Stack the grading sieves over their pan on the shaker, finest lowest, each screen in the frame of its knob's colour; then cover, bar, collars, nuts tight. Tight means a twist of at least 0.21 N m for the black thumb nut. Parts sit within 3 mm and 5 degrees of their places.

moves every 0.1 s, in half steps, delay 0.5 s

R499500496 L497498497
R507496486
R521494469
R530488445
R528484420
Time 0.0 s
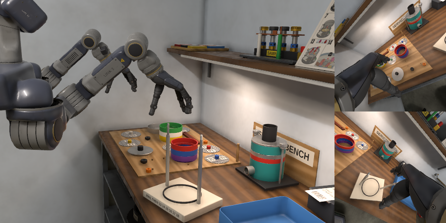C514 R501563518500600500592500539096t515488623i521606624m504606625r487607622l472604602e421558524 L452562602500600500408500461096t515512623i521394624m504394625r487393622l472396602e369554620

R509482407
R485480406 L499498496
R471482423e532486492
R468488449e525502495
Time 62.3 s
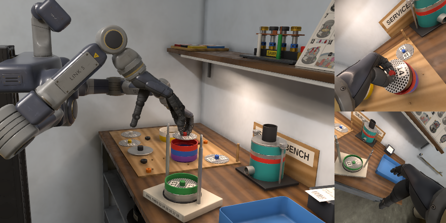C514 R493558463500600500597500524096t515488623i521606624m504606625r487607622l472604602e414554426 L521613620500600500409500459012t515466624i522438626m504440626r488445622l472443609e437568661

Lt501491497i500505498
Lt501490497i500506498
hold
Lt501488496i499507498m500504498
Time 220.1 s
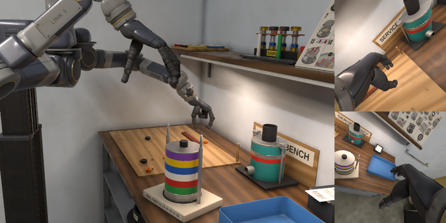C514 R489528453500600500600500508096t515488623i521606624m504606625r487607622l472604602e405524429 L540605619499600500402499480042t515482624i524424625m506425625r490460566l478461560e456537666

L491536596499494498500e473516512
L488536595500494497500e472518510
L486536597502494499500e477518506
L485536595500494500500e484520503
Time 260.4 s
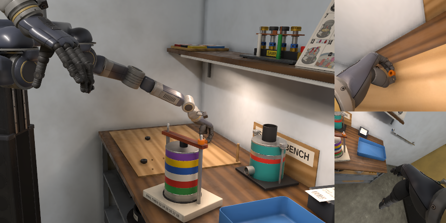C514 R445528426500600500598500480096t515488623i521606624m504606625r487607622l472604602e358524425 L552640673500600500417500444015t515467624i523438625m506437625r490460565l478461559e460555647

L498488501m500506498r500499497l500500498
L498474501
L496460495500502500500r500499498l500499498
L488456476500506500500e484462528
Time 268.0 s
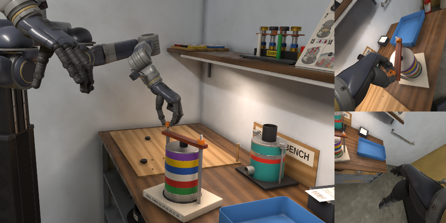C514 R445528425500600500598500480096t515488623i521606624m504606625r487607622l472604602e358524425 L501578537500600500407500536014t516467624i524439625m506437625r490457556l478458551e479517626

hold
Lt500494498i500502499m500504498
Lt500498500i500501500m500501500
Lt500501500i500499500m500499500
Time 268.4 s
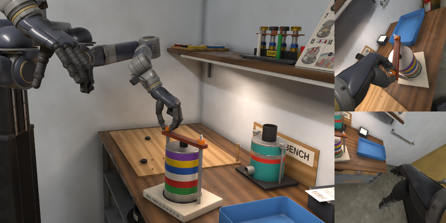C514 R445528425500600500598500480096t515488623i521606624m504606625r487607622l472604602e358524425 L501583537500600500407500536014t516467624i524439625m506437625r490457556l478458551e480519625

L497496503t500502500i500498500m500498500
L497478503t500503500i500496500m500496500
L497458503t500504500i500495500m500496500
L497448503t500508500i500492500m500493500r500502503l500501504e493468501
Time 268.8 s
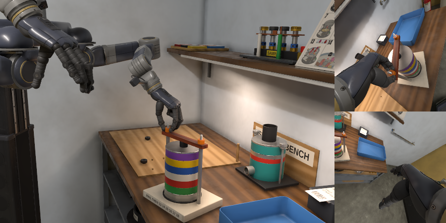C514 R445528425500600500598500480096t515488623i521606624m504606625r487607622l472604602e358524425 L501583537500600500407500536014t515467624i524439625m506437625r490457556l478458551e480520625

L497450503t500507500r500504505l500501503
L500470503r500501505l501502505
L500490503r500500503l500500503
L500498503t500501500r500500502l500500503
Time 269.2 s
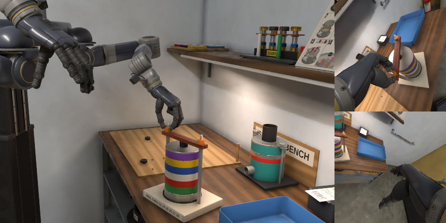C514 R445528425500600500598500480096t515488623i521606624m504606625r487607622l472604602e358524425 L501580537500600500407500536021t515470624i524435625m506434625r490457556l478458551e480519626

Lr500500502l500500503
Lt500501500r500500502l500500502
Lr500500502
Lr500500502l501500501
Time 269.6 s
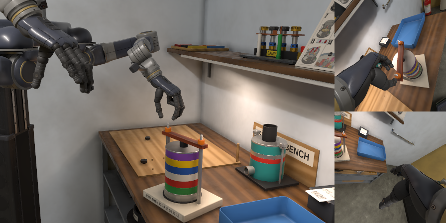C514 R445528425500600500598500480096t515488623i521606624m504606625r487607622l472604602e358524425 L501572537500600500407500536034t515478624i524429625m506428625r490459561l478460555e479513626

Lr500500502
L499500506t500505500i500495500m500495500
L505508522500492500500l500501501
L510518544500482500500
L514532564500474500500e485512533
L515544578500468500500e481512539
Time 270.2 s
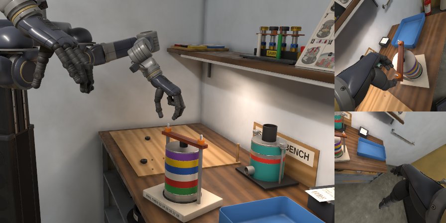C514 R445528425500600500598500480096t515488623i521606624m504606625r487607622l472604602e358524425 L501572537500600500407500536035t515479624i524428625m506428625r490459565l478460559e479513626

L509554583500466500500e479520541
L505558581500464500500e481528539
L500562578500464500500e483530532
L494562575500464500500e483532530
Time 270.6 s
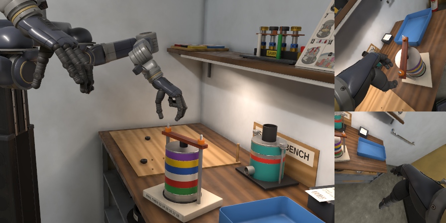C514 R445528425500600500598500480096t515488623i521606624m504606625r487607622l472604602e358524425 L503575543500600500404500527045t515483624i524424625m506423625r490459566l478461560e477515629

L487562573500464500500e483534527
L479562569502466499500
L472562567502466499500
L468562565501464502500
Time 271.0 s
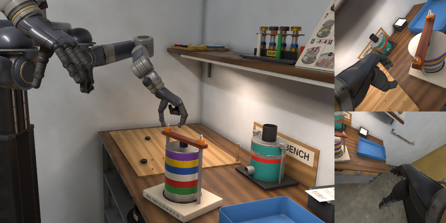C514 R445528425500600500598500480096t515488623i521606624m504606625r487607622l472604602e358524425 L505589563500600500400500497045t515483624i524423625m506423625r490459566l478461560e472521640

L461562563501464502500e481542518
L454562561500464500500e478540518
L447560559500464500500e476544515
L443560557500466500500
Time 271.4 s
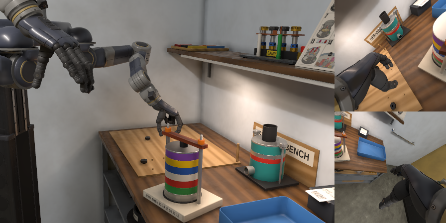C514 R445528425500600500598500480096t515488623i521606624m504606625r487607622l472604602e358524425 L502601577500600500403500474045t515483624i524423625m506423625r490459566l478461560e469527644

L439560552500466500500
L438558548500468500500e468548511
L448546538503474500500e479534507
L462530523501482502500
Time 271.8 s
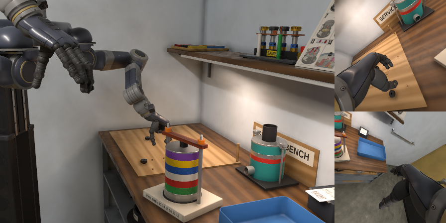C514 R445528425500600500598500480096t515488623i521606624m504606625r487607622l472604602e358524425 L493615590500600499414500448045t515483624i524423625m506423625r490459566l478461560e464536649

L480514511
L491504505500498500500
L497500503
hold
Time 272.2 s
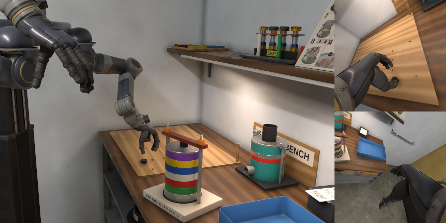C514 R445528425500600500598500480096t515488623i521606624m504606625r487607622l472604602e358524425 L480628601500600499430500429045t515483624i524423625m506423625r490459566l478461560e456547653

hold
L499516498t500497500m500501500
L497532497t500492499i499503500m500504499r500500499l501500498
L496536495t500497500i499501501m500501500r500501500l501500500
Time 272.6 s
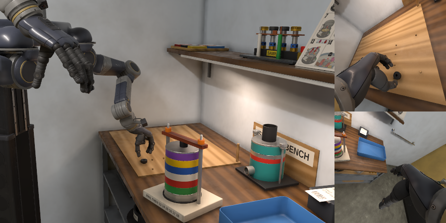C514 R445528425500600500598500480096t515488623i521606624m504606625r487607622l472604602e358524425 L476631603500600500434500425045t515483624i524423625m506423625r490459566l478461560e454550654

L499530498t500493499i499503500m500504499r500500499l500500499e492528491
L498518501t500503500i501500500m500500501r500500501l500500501e483526498
L497506503t500504501i501500500e483516504
Li500499500m500499500e488510502
hold
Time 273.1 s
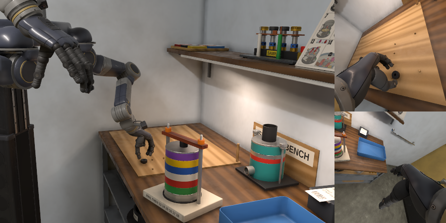C514 R445528425500600500598500480096t515488623i521606624m504606625r487607622l472604602e358524425 L476636603500600500434500425038t515479624i524425625m506425625r490459565l479461559e454554652

hold
hold
L498500501500498500500t500490499i500508500m500508500
Lt500486499i500511500m500511500
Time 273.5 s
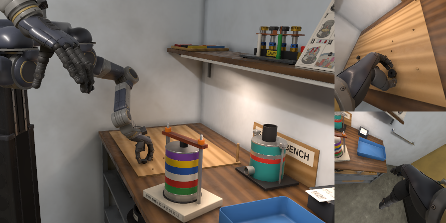C514 R445528425500600500598500480096t515488623i521606624m504606625r487607622l472604602e358524425 L476639603500600500434500425040t515480624i524425625m506426626r490460566l479461560e450558653

Lt500488500i500511500m500511500
Lt500496499i500501499m500501499l500500499
Lt502485495i499505498m500505497r500500498l500500498
Lt503472489i498512496m499511495r500500497l501500497
Lt503469487i498516495m499515494r500500497
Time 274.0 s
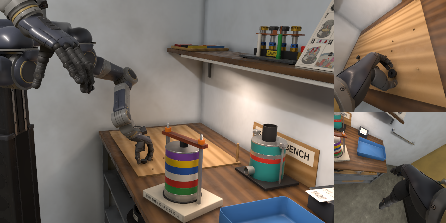C514 R445528425500600500598500480096t515488623i521606624m504606625r487607622l472604602e358524425 L476639603500600500434500425037t515480625i523427625m506428625r490460566l479461560e450558653

Lt503470487i498518494m499516493r500500497l501499497
L498498501i498519494r500500497
L498496501r500500497l500500498
L498494501i497518494r500500497l500500498
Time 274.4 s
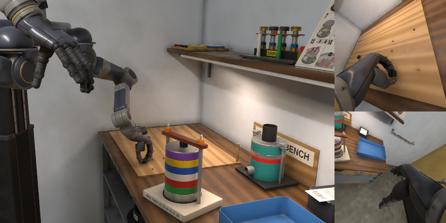C514 R445528425500600500598500480096t515488623i521606624m504606625r487607622l472604602e358524425 L476639603500600500435500424023t515471624i524433625m506434625r490460566l479461559e450558653

L498490501
L498476501m500515494r500499497l500499498
L502462499500502500500
L518456490500506500500e514476501
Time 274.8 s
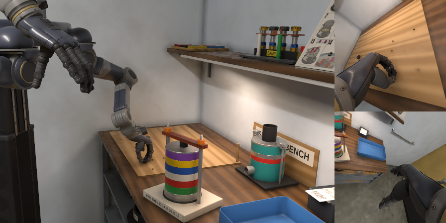C514 R445528425500600500598500480096t515488623i521606624m504606625r487607622l472604602e358524425 L476639603500600500435500424020t515469623i524433625m506435624r490460562l479460555e450558653

L539454484500512500500r499499499l500499499e525470495
L558452473500518500500e532466492
L572448464500522500500e537464485
L575446459500524500500r500499499e539464481
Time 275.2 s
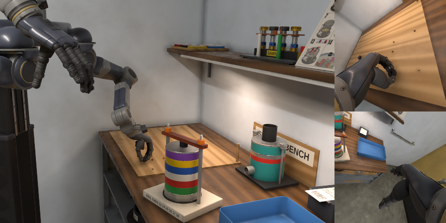C514 R445528425500600500598500480096t515488623i521606624m504606625r487607622l472604602e358524425 L476636603500600500435500424020t515469623i524434625m506435624r490460558l479460553e450557654

L574444455499524498500e538464479
L570442453499522498500e538466474
L567442450499522498500e537466472
L564444445500522500500e537468470
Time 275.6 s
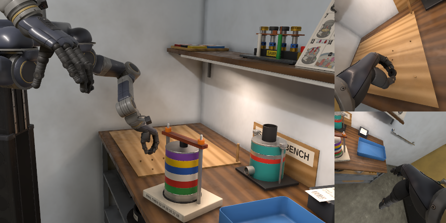C514 R445528425500600500598500480096t515488623i521606624m504606625r487607622l472604602e358524425 L484626599500600500428500430020t515469623i524434625m506435625r490458557l478459552e455551653

L561444442500520500500e538470464
L557444437500518497500e538474458
L553446433499518498500e537476451
L547448428500516500500e538474445
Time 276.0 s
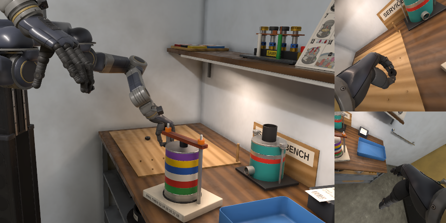C514 R445528425500600500598500480096t515488623i521606624m504606625r487607622l472604602e358524425 L501614589499600500417500444020t515469623i524434625m506435625r490458556l478459551e463543648

L543450423499516498500e538476435
L536450418499514498500e533482436
L531450418499512498500e531480433
L522452417499510498500e527478423
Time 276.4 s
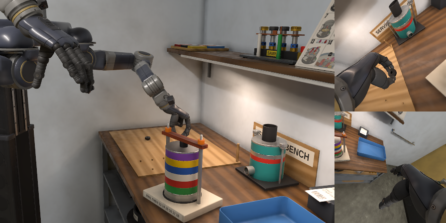C514 R445528425500600500598500480096t515488623i521606624m504606625r487607622l472604602e358524425 L515602576500600501409500458020t515469623i524434625m506435625r490458556l478459551e472536640

L517452414500508500500e523480424
L510452411500506500500e519480417
L505456408499504498500e514482413
L499458408499504498500e509482410
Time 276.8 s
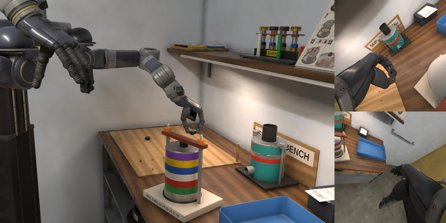C514 R445528425500600500598500480096t515488623i521606624m504606625r487607622l472604602e358524425 L525590558500600500405500469020t515469623i524434625m506435625r490458556l478459551e480531626

L495458409e502482408
L490462410e496486407
L486468413e491490407
L485478432499498498500e488490422
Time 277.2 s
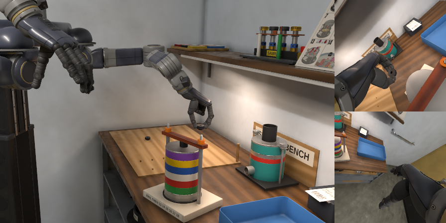C514 R445528425500600500598500480096t515488623i521606624m504606625r487607622l472604602e358524425 L530579536499600500403500476020t515469623i524434625m506435625r490458556l478459551e487525604

L487488453
L494494477
hold
hold
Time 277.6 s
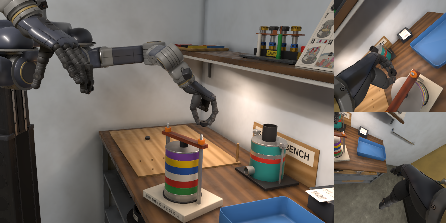C514 R445528425500600500598500480096t515488623i521606624m504606625r487607622l472604602e358524425 L529570515500600500403500477020t515469623i524434625m506435625r490458556l478459551e486521584

L498498504
hold
hold
hold
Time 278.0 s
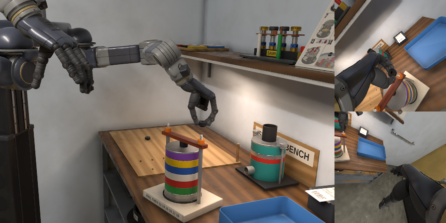C514 R445528425500600500598500480096t515488623i521606624m504606625r487607622l472604602e358524425 L527568505500600500403500476020t515469623i524434625m506435625r490458556l478459551e484521577

hold
hold
hold
L497510503
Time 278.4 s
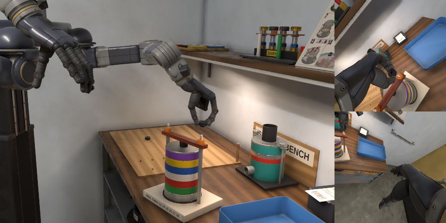C514 R445528425500600500598500480096t515488623i521606624m504606625r487607622l472604602e358524425 L527568505500600500403500476020t515469623i524434625m506435625r490458556l478459551e484521577

L493520501
L492524499
L493524501
L495516504
L499508506
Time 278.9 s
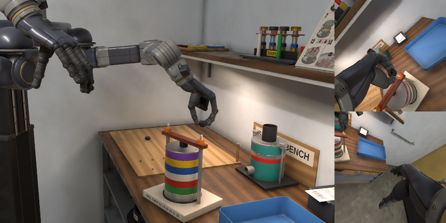C514 R445528425500600500598500480096t515488623i521606624m504606625r487607622l472604602e358524425 L527569505500600500403500476020t515469623i524434625m506435625r490458556l478459551e484521577

L501504507
L501504507
L499506506
L498508501
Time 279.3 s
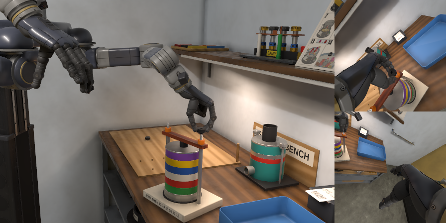C514 R445528425500600500598500480096t515488623i521606624m504606625r487607622l472604602e358524425 L526574505500600500403500476020t515469623i524434625m506435625r490458556l478459551e485524577

L498510501
L497512503
L497508503
hold
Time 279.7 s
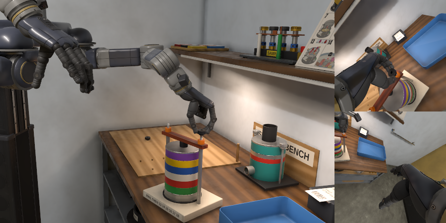C514 R445528425500600500598500480096t515488623i521606624m504606625r487607622l472604602e358524425 L526575506500600500403500476020t515469623i524434625m506435625r490458556l478459551e485525577

L497500503
hold
L497500503501506502500
L498500504501542502500e509498539
